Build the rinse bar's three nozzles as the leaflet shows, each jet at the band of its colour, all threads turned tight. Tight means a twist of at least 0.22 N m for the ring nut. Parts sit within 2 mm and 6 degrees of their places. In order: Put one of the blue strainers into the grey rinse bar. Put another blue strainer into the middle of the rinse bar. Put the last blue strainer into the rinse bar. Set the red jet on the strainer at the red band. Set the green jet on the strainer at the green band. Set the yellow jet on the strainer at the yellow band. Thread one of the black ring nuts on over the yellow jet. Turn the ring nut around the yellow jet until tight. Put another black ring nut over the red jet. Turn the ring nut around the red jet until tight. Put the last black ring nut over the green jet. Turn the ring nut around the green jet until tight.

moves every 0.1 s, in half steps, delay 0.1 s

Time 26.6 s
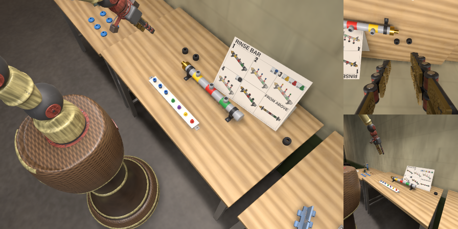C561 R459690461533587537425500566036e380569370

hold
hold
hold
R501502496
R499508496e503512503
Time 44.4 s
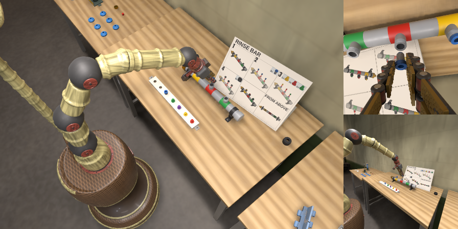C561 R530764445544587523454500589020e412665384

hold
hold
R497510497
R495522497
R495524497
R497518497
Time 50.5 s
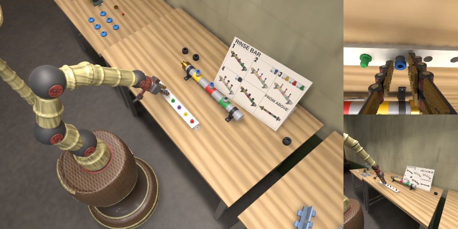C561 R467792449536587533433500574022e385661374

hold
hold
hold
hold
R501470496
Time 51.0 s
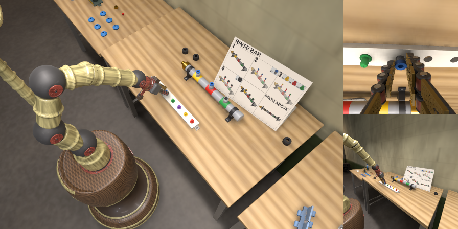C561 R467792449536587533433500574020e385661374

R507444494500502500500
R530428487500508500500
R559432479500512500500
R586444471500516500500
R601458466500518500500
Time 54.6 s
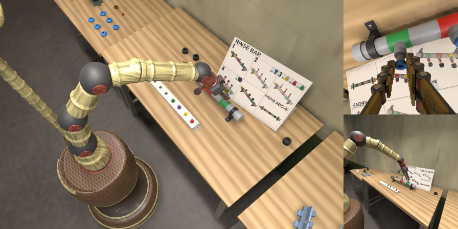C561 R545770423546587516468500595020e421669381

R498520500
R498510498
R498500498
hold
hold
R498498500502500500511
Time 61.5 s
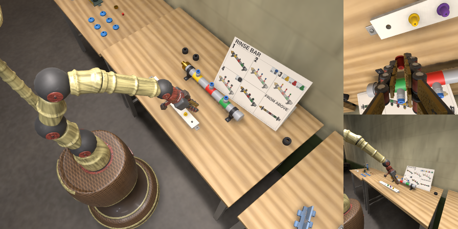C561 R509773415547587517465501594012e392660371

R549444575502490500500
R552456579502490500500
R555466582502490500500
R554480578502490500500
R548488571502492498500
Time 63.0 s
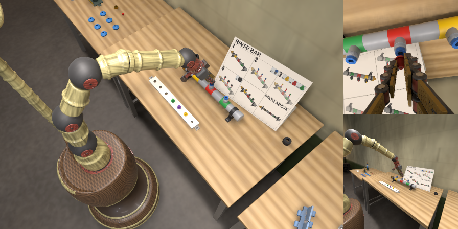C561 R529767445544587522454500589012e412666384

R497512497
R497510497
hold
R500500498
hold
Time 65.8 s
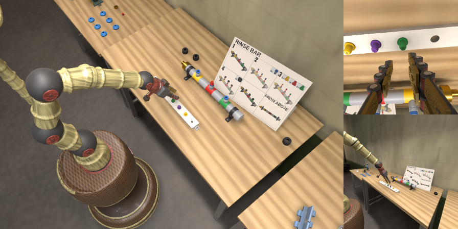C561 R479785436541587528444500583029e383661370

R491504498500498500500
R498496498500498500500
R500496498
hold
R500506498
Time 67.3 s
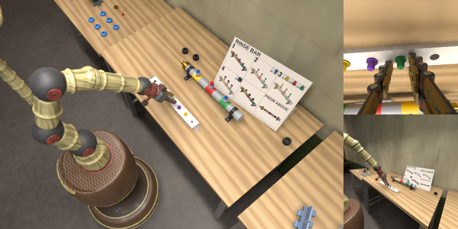C561 R476793436540587528443500582027e385662372

hold
hold
hold
hold
hold
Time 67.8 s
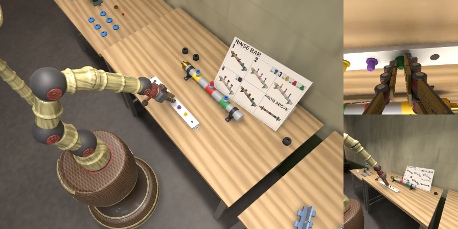C561 R477793436540587528443500582012e385662372

hold
R502472498
R509446496500502500500
R537432490500506500500
R568434485500510500500
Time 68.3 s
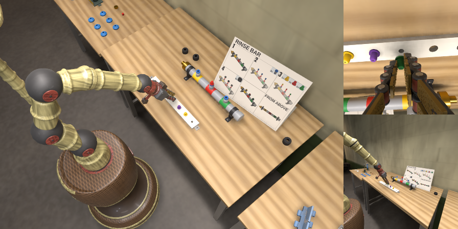C561 R478786435541587528444500583012e383661370

R592442482500514500500
R600448480500516500500
R602452478500514498500
R602452478500514498500
R602454478500514498500
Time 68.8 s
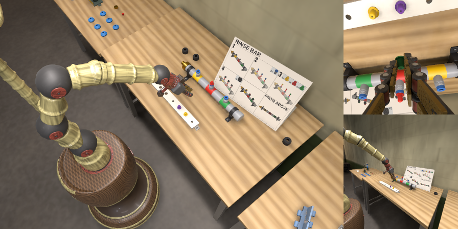C561 R503772431543587523454500589012e390660373

R604458479500512498500
R606466479500510498500
R606474479500510498500
R602484480500510498500
R594490482500510498500
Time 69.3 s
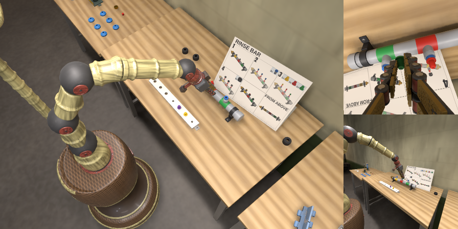C561 R531764426545588518463500593012e407663378

R570494485502508498500
R547496490
R519496494499502496500
R503496497
hold
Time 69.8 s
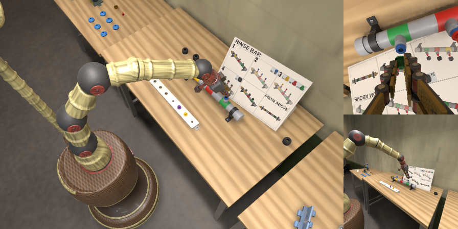C561 R545763423546587516467500595012e419668380

hold
hold
hold
hold
R496496501
hold
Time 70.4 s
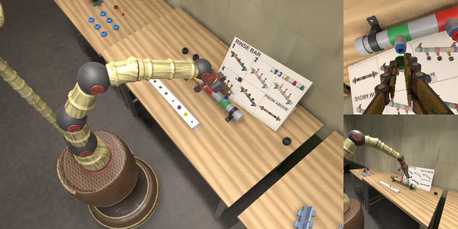C561 R545764423547587516467500595012e419668380

hold
hold
R498510498
R498520498
R498522500
R500514500
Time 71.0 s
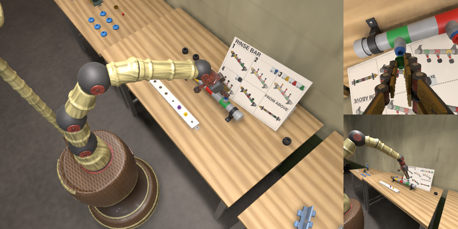C561 R545767423547587516467500595012e420668380

R498512498
R498510498
R498504498
hold
hold
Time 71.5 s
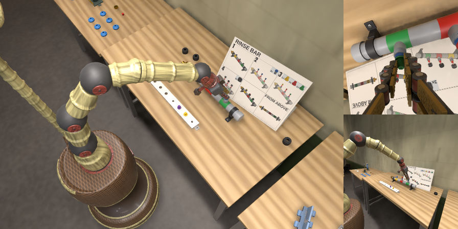C561 R545770423547587516467500595012e421669381

R498500498500500500512
hold
hold
hold
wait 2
R498492500500500500505
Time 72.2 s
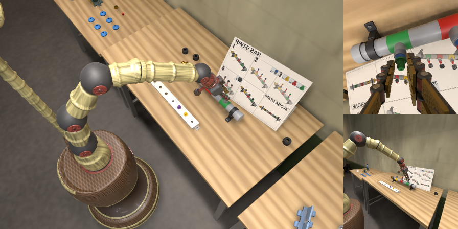C561 R545770423547587516467500595024e421669381

R491476498
R480458494
R451456490
R419472485500498500500
R400494483500496500500
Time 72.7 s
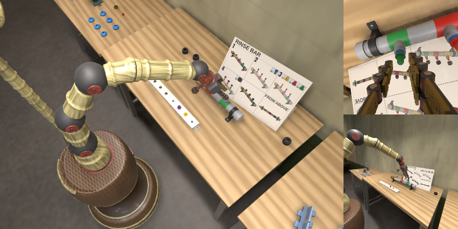C561 R538764422547587516467500594029e410664377

R396512482
R400532481500496502500
R404546484
R411558485500496502500
R415564486
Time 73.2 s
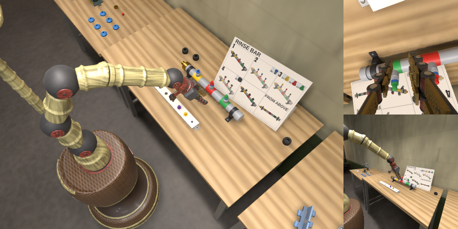C561 R512771418547587518464500593029e393661372

R423564484500496500500
R430560487
R445548490
R461532492500498502500
R478516494
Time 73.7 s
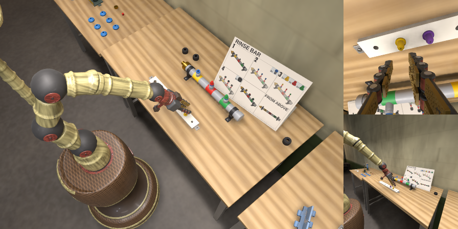C561 R495785415547586519462500593029e387661370

hold
hold
hold
hold
hold
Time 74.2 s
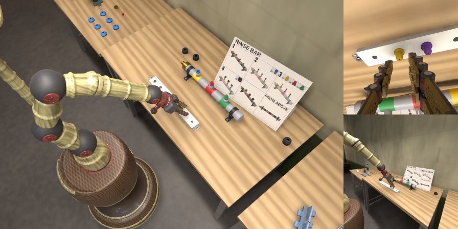C561 R492788415546587519461500592029e386661369

R499496496
hold
hold
hold
R502510498
R502522498
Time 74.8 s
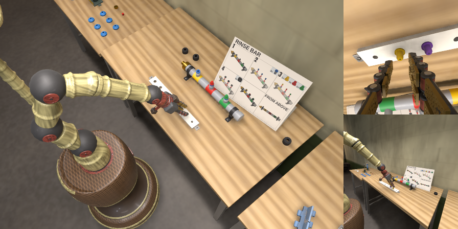C561 R493788414546587519461500592029e386661369

R502524498
R500518498
hold
hold
hold
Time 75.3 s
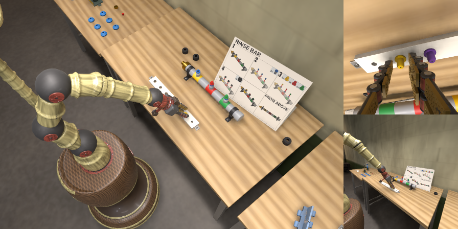C561 R493793414546587519462500592029e389662371

R500500498500500500479
hold
hold
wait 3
R499498496
hold
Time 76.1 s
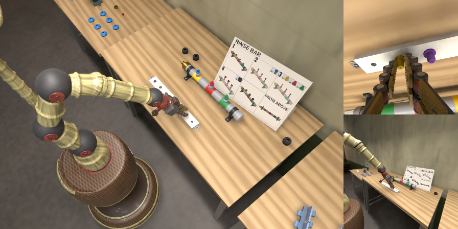C561 R493793414546587519462500592013e390662371

hold
R500496498500500500495
R500496498500500500504
hold
hold
hold
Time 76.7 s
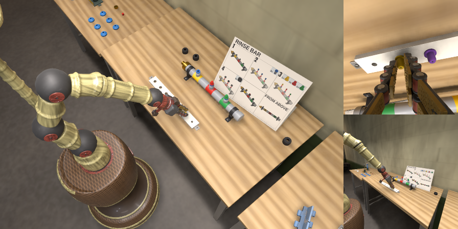C561 R493793414546587519462500592012e390662371

hold
hold
hold
R500472500
R501446506500498500500
R511428530500494500500
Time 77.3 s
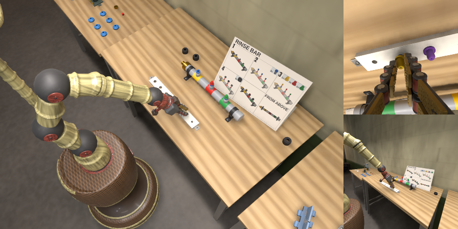C561 R493789414546587519461500592012e389662370

R521426559500490500500
R530430580500488500500
R532436589500486500500
R532442591502486500500
R534446593502486500500
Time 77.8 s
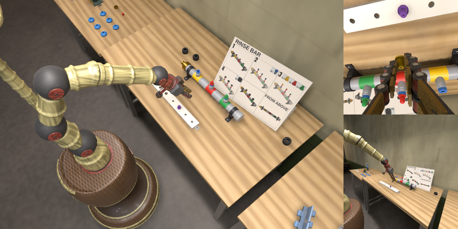C561 R500772433543587523453501588012e389660372

R535456597502486500500
R536466601502488500500
R535478597502488500500
R532488589502490498500
R525494566503492497500
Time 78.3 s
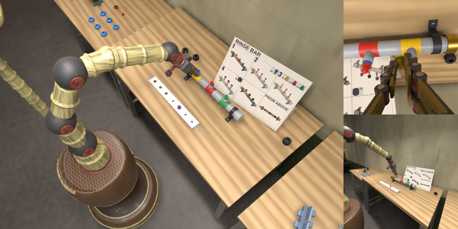C561 R510764459540588527443501582012e401663383

R516496544
R506494519502498500500
hold
R499498496502498500500
hold
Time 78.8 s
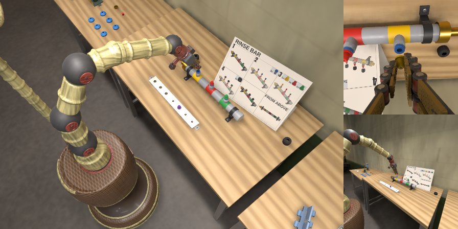C561 R512764467540587529441500580012e406665388

hold
R502508498
R503518497
R503520497
R502514498
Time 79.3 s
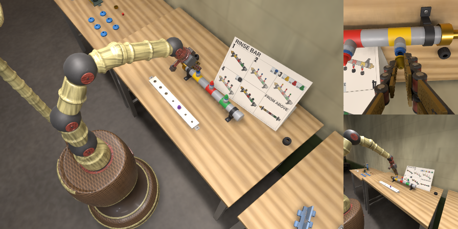C561 R513767467540587530440500580012e408666389

R499510496
R497510497
hold
hold
hold
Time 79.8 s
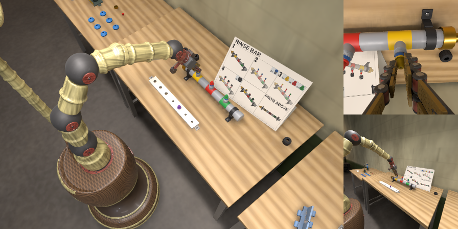C561 R513770467540587530440500580012e408666389

R500498498500502500512
hold
hold
hold
hold
hold
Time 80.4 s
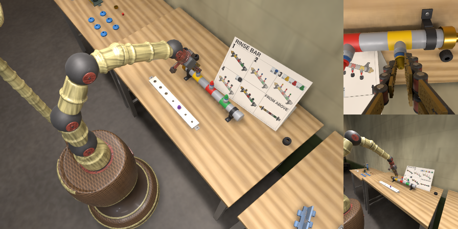C561 R513770467540587529441500581017e408666389

R499496496
hold
R497484497500498500532
R491462498498498502500
R484454520495492505500
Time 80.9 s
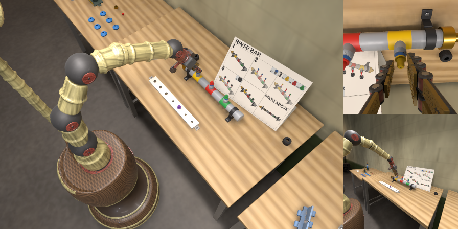C561 R513768467540587529440500580024e408666389

R478466558488480509500
R476490589480472512500
R477510603479470515500
R477522603479470515500
R477528599480468512500
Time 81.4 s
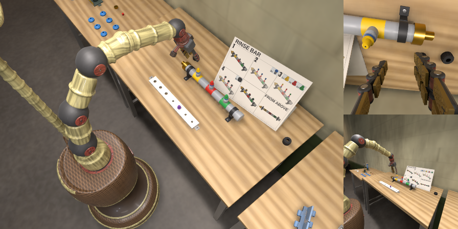C561 R507765486525594523425504566053e414670400

R477534593482468512500
R477544591482468512500
R479550591482466512500
R479552591484466512500
R481550584484468512500
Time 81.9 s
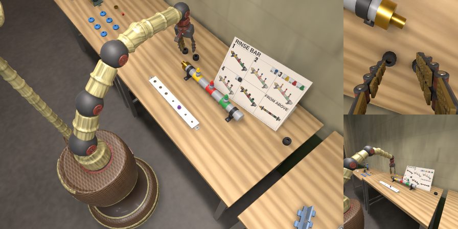C561 R501778515507599508407504537056e428693429

R482544576486468511500
R486542558490466508500
R491536533495464503500
R496526511500468500500
hold
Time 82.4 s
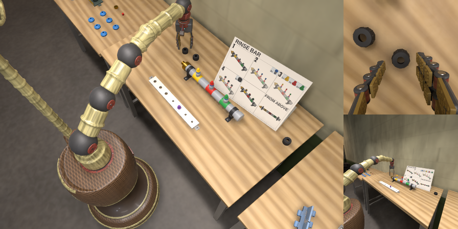C561 R498789528500600499400500510056e434713444

hold
R499498496500500500500
hold
hold
R499512496
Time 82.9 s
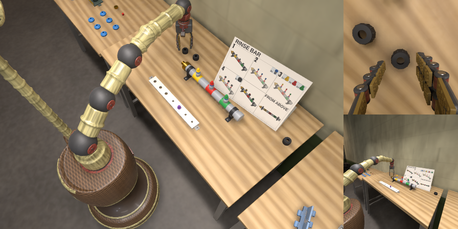C561 R498790529500600499400500505056e434714444

R499526494
R499534494
R499526494
R499512494
hold
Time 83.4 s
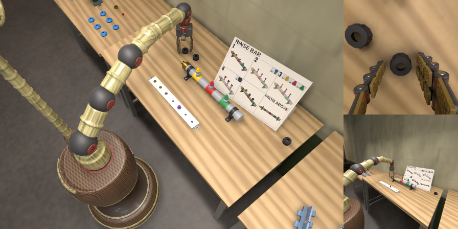C561 R498797528500600499400500505056e434715444

hold
R499496496500500500469
hold
hold
hold
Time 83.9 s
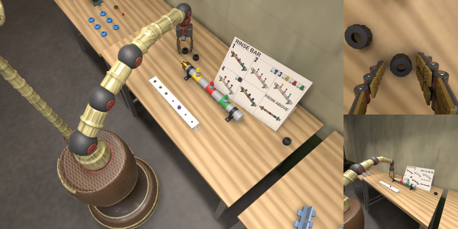C561 R498797528500600499400500505051e434715444

R497496497
hold
hold
hold
hold
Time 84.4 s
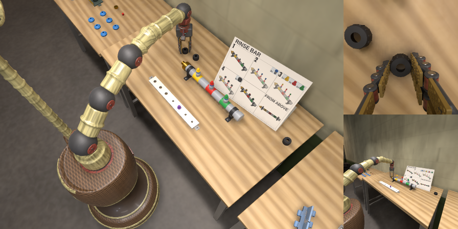C561 R498797528500600499400500505036e434715444

hold
hold
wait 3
R499498494
hold
hold
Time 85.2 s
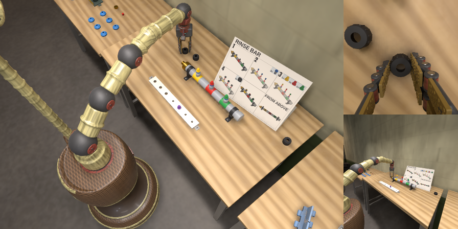C561 R498797528500600499400500505036e434715444

hold
R499474494
R500452490502498500500
R504428471502484500500
R509422447500470502500
R515422429500462502500
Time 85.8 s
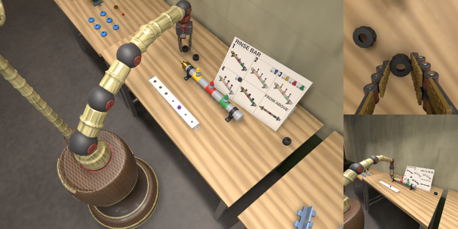C561 R499787524501600500400501498036e433707439

R517430419500462500500
R517434417498462500500
R517434417498462500500
R518440414498462500500
R519448408500462500500
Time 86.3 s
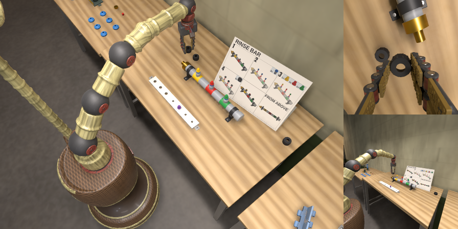C561 R503771506500600500406500466036e432693427

R520458404500462500500
R520468402498462500500
R518480406498462500500
R519490416498460500500
R515494435500460500500
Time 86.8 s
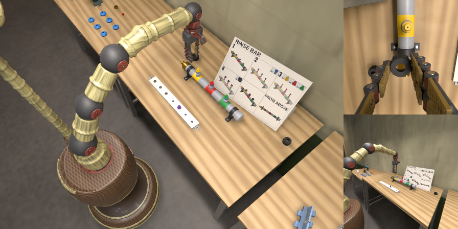C561 R508762481500600500423500436036e429681412

R509496457500464498500
R503496477498476498500
hold
hold
hold
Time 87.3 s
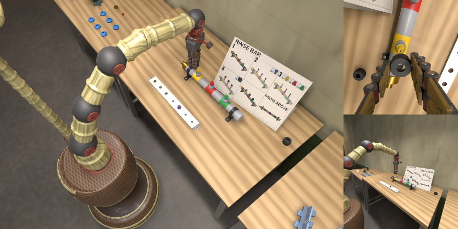C561 R510761471500600500442500418036e428678407

R513502485502504500500
R524510476502506500500
R520524479
R510532490500502500500
R502536498
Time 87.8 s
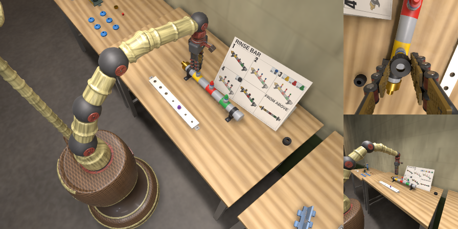C561 R514765468500600500440500420036e430680406

R498534498
R497528497
R499518496500508500500
R500506498500544500500
R500502498500584500500
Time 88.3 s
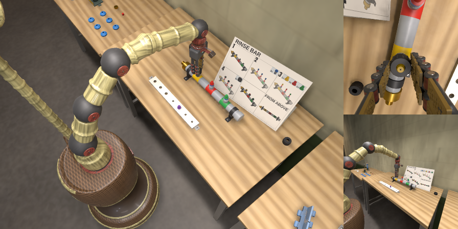C561 R514773468500600500435500424036e431681407

R500500498500604500500
R500500498500608500500
R500500498500610500500
R500500498500610500500
R499500496500608500500
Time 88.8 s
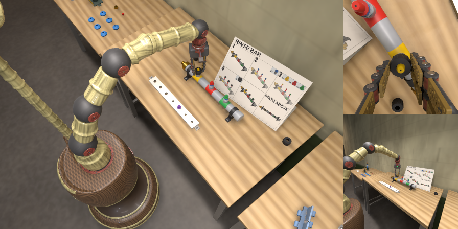C561 R514773469500600500400500498036e431681407

R499500496502608500500
R499500496502610500500
R499500496500610500500
R499500496500610500500
R499500496502608500500
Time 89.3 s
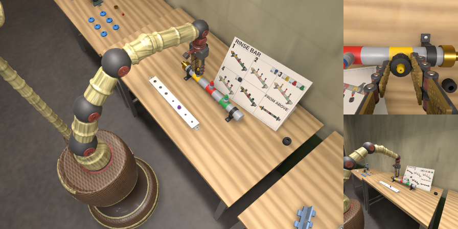C561 R515773468500600500444500583036e432681407

R499500496502608500500
R499500496500610500500
R497500497500610500500
R497500497500610500500
R497500497500610500500
